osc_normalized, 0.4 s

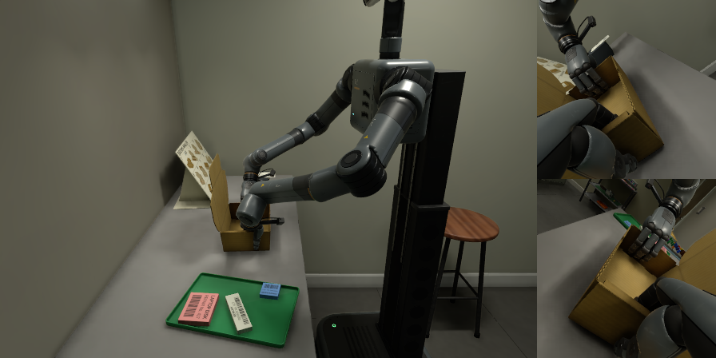R 510 -134 844, 6 6 -100, 16 98 7, 4, tips 16 36 123, 24 55 124, 6 58 123, -14 62 119. L 496 112 849, 2 -6 -100, -2 100 -6, 4, tips 16 -43 123, 25 -62 123, 6 -64 123, -14 -66 119. Base. Camera 488 1116 1462, -4 -94 -35, -100 5 -2

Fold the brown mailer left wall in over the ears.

[0.000, 0.000, 0.000, 0.000, 0.000, 0.000, 1.00, 0.000, 0.000, 0.000, 0.000, 0.000, 0.000, 0.000, 0.000, 0.000, 0.000, 0.000, 0.000, 0.000, 0.000, 0.000, 0.000, 0.000, 0.000, 1.00, 0.000, 0.000, 0.000, 0.000, 0.000, 0.000, 0.000, 0.000, 0.000, 0.000, -0.006, 0.000, 0.003, 0.000, 0.004]
